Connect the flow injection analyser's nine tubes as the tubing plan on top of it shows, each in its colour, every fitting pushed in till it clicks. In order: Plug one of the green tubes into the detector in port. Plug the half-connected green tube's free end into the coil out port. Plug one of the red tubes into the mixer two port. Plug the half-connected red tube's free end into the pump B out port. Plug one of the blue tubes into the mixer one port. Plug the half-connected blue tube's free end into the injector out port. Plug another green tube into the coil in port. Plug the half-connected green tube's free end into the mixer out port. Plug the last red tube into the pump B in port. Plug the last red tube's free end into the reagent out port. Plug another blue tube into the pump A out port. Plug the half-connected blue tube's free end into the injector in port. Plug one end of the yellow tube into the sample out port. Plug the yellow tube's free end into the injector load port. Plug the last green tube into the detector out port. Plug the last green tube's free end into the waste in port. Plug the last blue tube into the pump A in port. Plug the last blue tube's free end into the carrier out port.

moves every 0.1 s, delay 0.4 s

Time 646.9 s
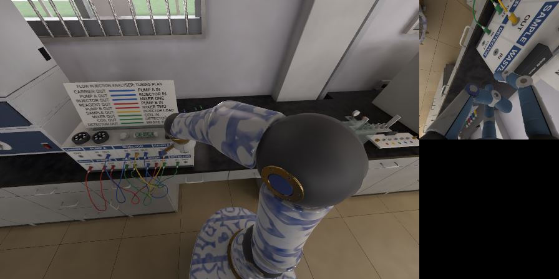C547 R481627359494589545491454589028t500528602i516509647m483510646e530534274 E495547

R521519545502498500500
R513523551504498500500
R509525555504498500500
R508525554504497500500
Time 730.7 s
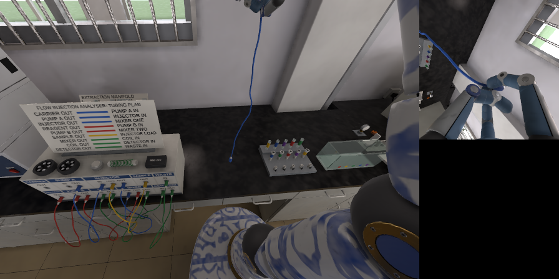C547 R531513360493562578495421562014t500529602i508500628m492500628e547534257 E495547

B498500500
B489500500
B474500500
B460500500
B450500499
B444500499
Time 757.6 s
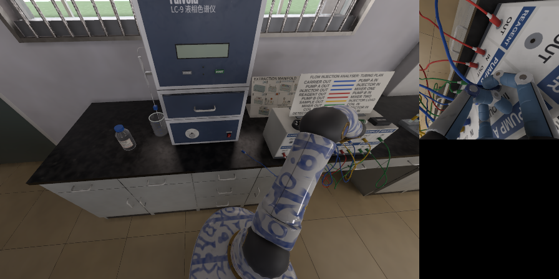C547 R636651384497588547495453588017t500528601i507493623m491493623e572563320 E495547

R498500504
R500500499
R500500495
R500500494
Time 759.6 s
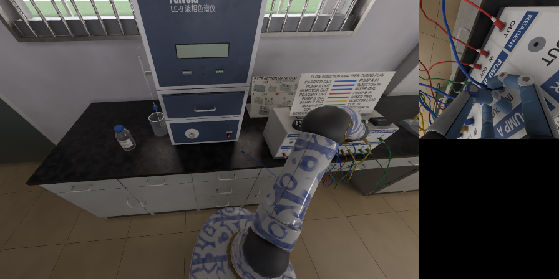C547 R636652381497588547494453588013t500528601i508501628m492500628e573561318 E495547

Rt500499499i496496503m507493502
Ri498498504m504497503
Rm500501504
Rt500500501i500501503m497503504
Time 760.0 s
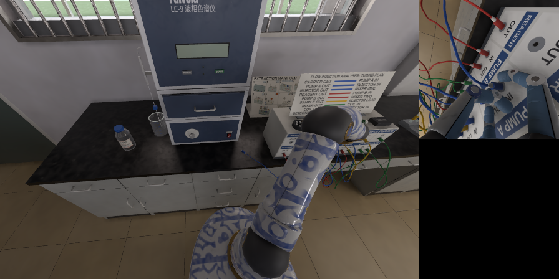C547 R636651381497588547494453588036t500529602i522513639m479512638e573561318 E495547

Ri500501502
Rt500501501m498502502
Ri499500501
hold
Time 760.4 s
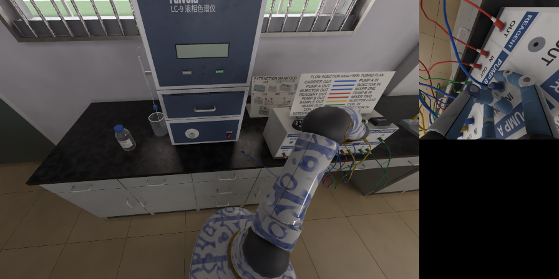C547 R636652381497588547494453588026t500528601i517509644m486507643e573561318 E495547

hold
R500500501
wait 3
R500493498
R500486496
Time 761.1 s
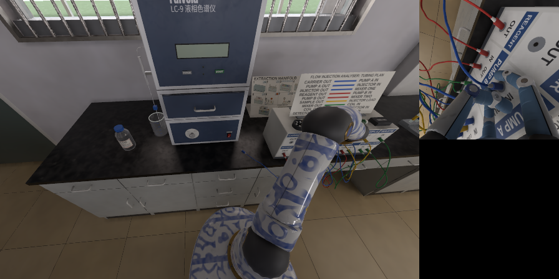C547 R636652381497588547494453588029t500529602i517510646m483510646e573561318 E495547

R500481494
R500480493
R500479491
R501480490e494492495
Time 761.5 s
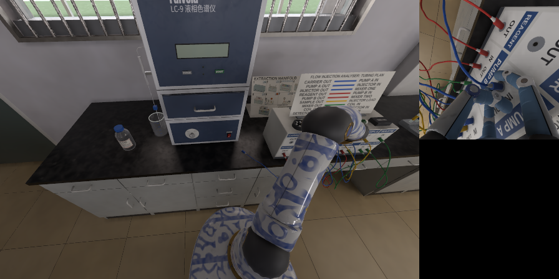C547 R636651381497588547494453588029t500529602i517510646m483510646e572561317 E495547

R500488493
hold
hold
hold
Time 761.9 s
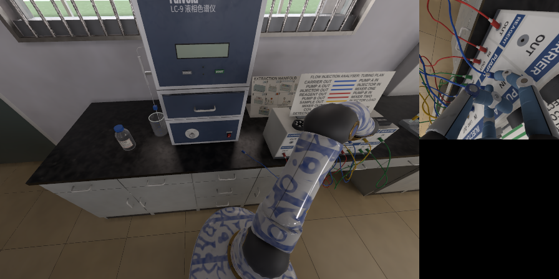C547 R636643378497588547494453588029t500529602i517510646m483510646e570557314 E495547

R490499494500498500500t500476522i499499488m502499488
R479498487500496500500t500456530i500500488m501500488
R467499482501493501500t500462522i500500489m500500489
R460501481501491501500t500477510
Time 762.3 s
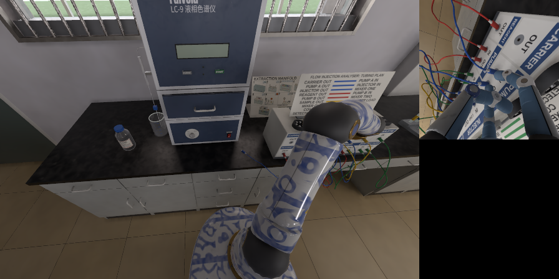C547 R636639376497588547494453588029t500529602i517510646m483510646e569556314 E495547

R454507486501490501500t500490503
R451514493500488501500t500495502
R449520501500486501500
R449523505500486500500
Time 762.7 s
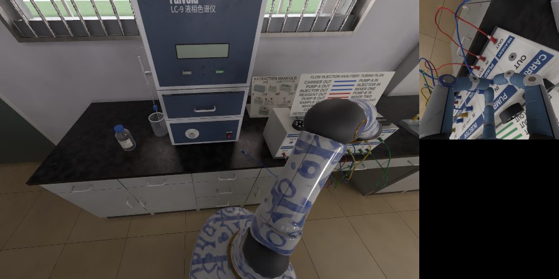C547 R626639370494588548488452587015t500489630i515509633m485509633e565551309 E495547

R448523507500486500500
R450523508500487501500
R455523509500488501500e493504511
R463520511500489501500
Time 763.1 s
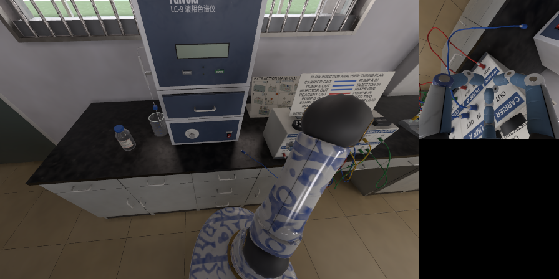C547 R605646368485587547473451583020t500482633i515509632m485509632e559545303 E495547

R470519514500491501500
R476518516500492501500
R479517519501493500500
R480517521501493500500
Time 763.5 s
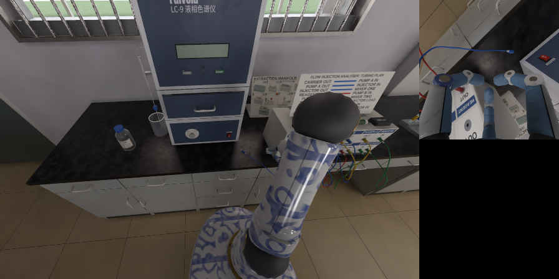C547 R584656371476587544458450576020t500482633i515509632m485509632e555545305 E495547

R481518521501493500500
R480518521501493501500
R481517521501494501500
R481517522500494500500
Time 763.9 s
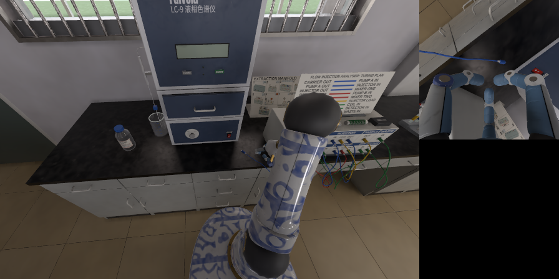C547 R573664379471586541450450570020t500482633i515509632m485509632e555549312 E495547

R483516520500494500500
R485514517501494500500
R491508510
hold
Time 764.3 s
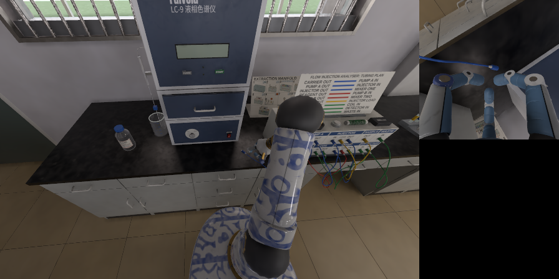C547 R565672388466586538443449565020t500482633i515509632m485509632e555556320 E495547

R500500500
hold
hold
hold
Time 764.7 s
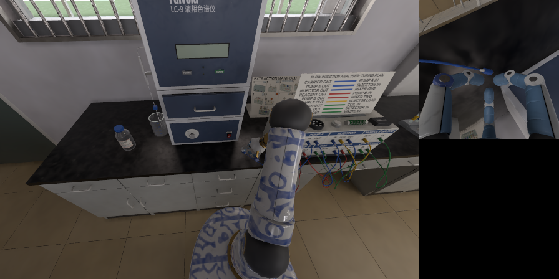C547 R559676394464586536439449561020t500482633i515509632m485509632e554561326 E495547

Rt500510507
Rt500515501
Rt500522490
Rt500523484
Rt500521482
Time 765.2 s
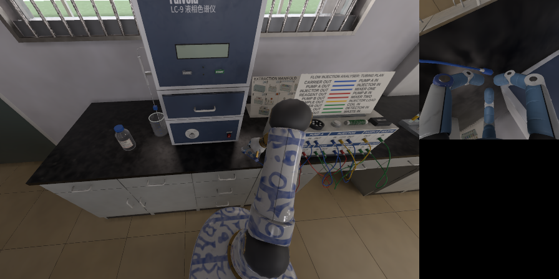C547 R559676394464586536439449561020t500482633i515509632m485509632e554561326 E495547

Rt500519480
Rt500516480
Rt500510487
hold
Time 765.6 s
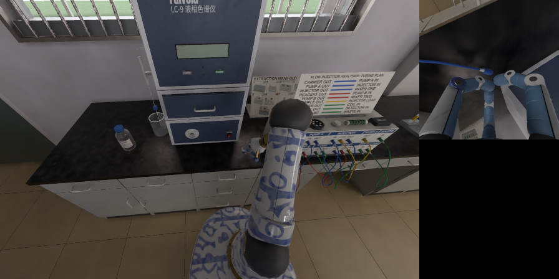C547 R559676394464586536439449561011t500506627i515509632m485509632e554561326 E495547

hold
R501507500500502500500
R502516500500503500500e502509507
R502520500500503500500e503512509
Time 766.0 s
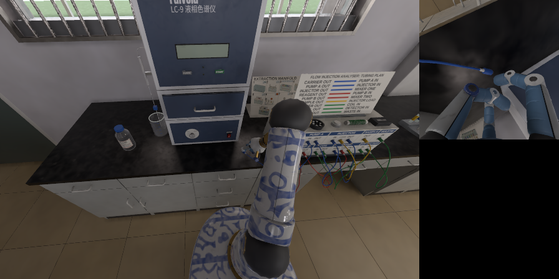C547 R559676394464586536439449561026t500527604i515509632m485509632e554561326 E495547

R501520500e505512509
R501517499500501500500
R500512500
R500506500t500500499
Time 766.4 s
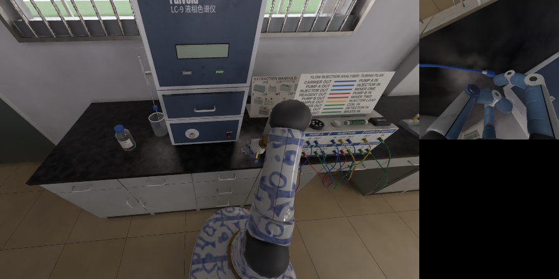C547 R560680394465586537441449562027t500529602i515509632m485509632e555563327 E495547

hold
hold
hold
Ri492495502m508495502
